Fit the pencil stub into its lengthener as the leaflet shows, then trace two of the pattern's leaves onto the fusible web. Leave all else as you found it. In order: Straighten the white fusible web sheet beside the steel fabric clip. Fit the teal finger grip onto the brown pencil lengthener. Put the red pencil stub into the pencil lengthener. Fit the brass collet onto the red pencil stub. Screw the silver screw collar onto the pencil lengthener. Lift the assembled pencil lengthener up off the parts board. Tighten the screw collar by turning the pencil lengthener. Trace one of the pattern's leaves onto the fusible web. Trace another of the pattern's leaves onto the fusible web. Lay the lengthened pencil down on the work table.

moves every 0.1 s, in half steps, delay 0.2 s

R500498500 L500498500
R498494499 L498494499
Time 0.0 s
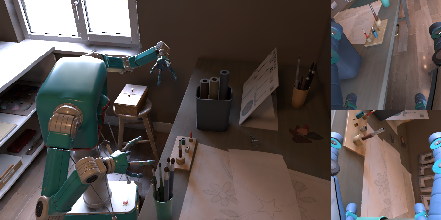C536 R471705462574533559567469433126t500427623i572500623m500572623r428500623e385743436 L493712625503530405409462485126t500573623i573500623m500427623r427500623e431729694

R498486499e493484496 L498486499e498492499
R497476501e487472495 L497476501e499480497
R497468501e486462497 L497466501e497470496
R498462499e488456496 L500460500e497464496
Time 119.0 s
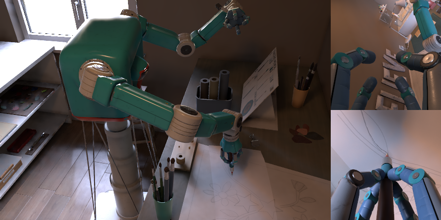C536 R562733481509600500521498402011t500489624i513500622m500513623r488500623e510646437 L573621565491500400404526509039t500526623i526500623m500473623r473500624e522664621

R496502503t499525483m498466473
R497500510t499525483m498466473
R499500511t499525483m498466473
R501500510t499525483m498466473
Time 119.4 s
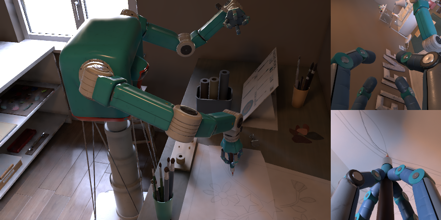C536 R562733481509600500521498402011t500489623i513500622m500513623r488500623e510646437 L573621565491500400404526509039t500526623i526500623m500473623r473500624e522664621

R502500513t499525483m498466473
R504500518t499525483m498466473
R506500519t499525483m498466473
R506500519t499525483m498466473
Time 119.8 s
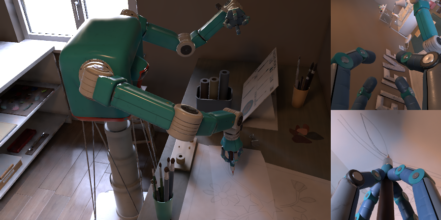C536 R563733483509600499521497402011t500489623i513500622m500513623r488500623e511647439 L573621565491500400404526509039t500526623i526500623m500473623r473500624e522664621

R503500520t499525483m498466473e509502521
R503500520t499525483m498466473e509500521
R503500520t499525483m498466473
R502500522t499525483m498466473
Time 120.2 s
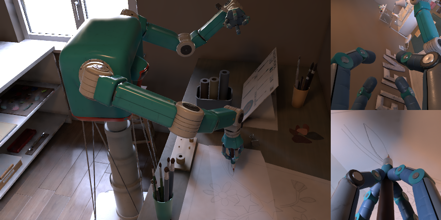C536 R564733487509600499521497402011t500489623i513500622m500513623r488500623e512647443 L573621565491500400404526509039t500526623i526500623m500473623r473500624e522664621

R502500522t499525483m498466473
R500500521t499525483i470501477m498466473
R498500521t499525483i470501477m498466473
R498500521t499525483i470501477m498466473
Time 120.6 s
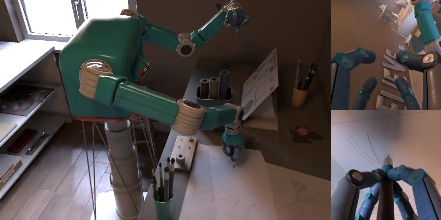C536 R565733491509600499521497402011t500489623i513500622m500513623r488500623e513647447 L573621565491500400404526509039t500526623i526500623m500473623r473500624e522664621

R498500521t499525483i470501477m498466473
R498500521t499525483i470501477m498466473r534501473
R496500520t499525483i470501477m498466473r534501473
R493500521t499525483i470501477m498466473r534501473
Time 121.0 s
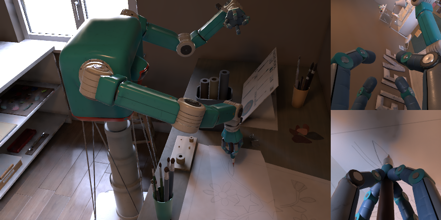C536 R565733495509600499521497402011t500489623i513500622m500513623r488500623e514648450 L573621565491500400404526509039t500526623i526500623m500473623r473500624e522664621

R493500521t499525483i470501477m498466473r534501473
R491500520t499525483i470501477m498466473r534501473
R491500520t499525483i470501477m498466473r534501473
R491500520t499525483i470501477m498466473r534501473
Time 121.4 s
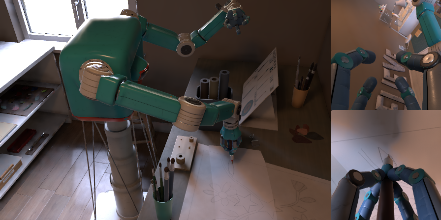C536 R565733500509600499521497402011t500489623i513500622m500513623r488500623e515648453 L573621565491500400404526509039t500526623i526500623m500473623r473500624e522664621

R490500522t499525483i470501477m498466473r534501473
R490500522t499525483i470501477m498466473r534501473
R491500516t499525483i470501477m498466473r534501473
R493500512t499525483i470501477m498466473r534501473
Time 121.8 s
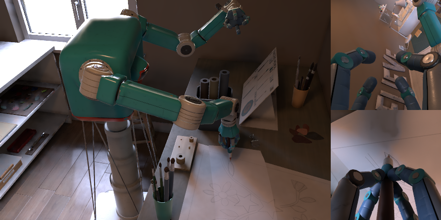C536 R563733504509600499521497402011t500489623i513500622m500513623r488500623e515649455 L573621565491500400404526509039t500526623i526500623m500473623r473500624e522664621

Rt499525483i470501477m498466473r534501473
R495500504t499525483i470501477m498466473r534501473
Rt499525483i470501477m498466473r534501473
Rt499525483i470501477m498466473r534501473
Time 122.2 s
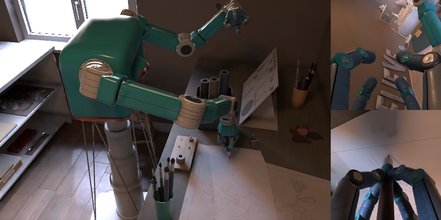C536 R563733506509600499521497402011t500489623i513500622m500513623r488500623e515649456 L573621565491500400404526509039t500526623i526500623m500473623r473500624e522664621

Rt499525483i470501477m498466473r534501473
Rt499525483i470501477m498466473r534501473
Rt499524483i470501477m498466473r534501473
R497496501t499524483i470501477m498466473r534501473
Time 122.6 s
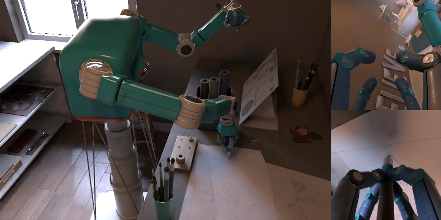C536 R563733506509600499521497402011t500489623i513500622m500513623r488500623e515649456 L573621565491500400404526509039t500526623i526500623m500473623r473500624e522664621

R497490501t499525483i470501477m498466473r534501473
R497482501t499525483i470501477m498466473r534501473e504486497
R498476495t499519488i476501484m498472480r527501481
R497470476t499518489i478501486m497473482r526501483
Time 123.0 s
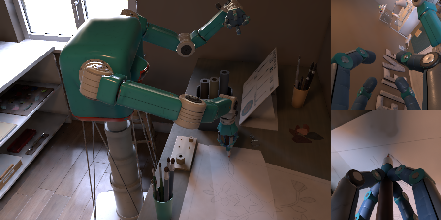C536 R562732506509600499521498402011t500489623i513500622m500513623r488500623e515649456 L573621565491500400404526509039t500526623i526500623m500473623r473500624e522664621

R494470451t499518489i478501486m497473482r526501483
R494474426t499519489i478501486m497473482r526501483
R494482410t499519489i478501486m497473482r526501483
R495486404t499519489i478501486m497473482r526501483e476480430
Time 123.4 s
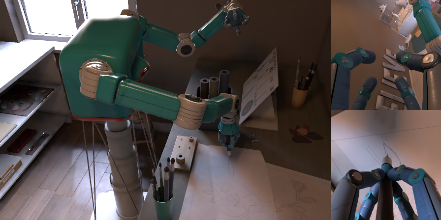C536 R562727498509600499521498402011t500489624i513500622m500513623r488500624e515644450 L573621565491500400404526509039t500526623i526500623m500473623r473500624e522664621

R493488403t499519489i478501486m497473483r526501483e473478433
R494488401t499519489i478501486m497473483r526501483e469482435
R493490400t499519489i478501486m497473483r526501483e465486438
R493494403t499519489i478501486m497473482r526501483e464490444
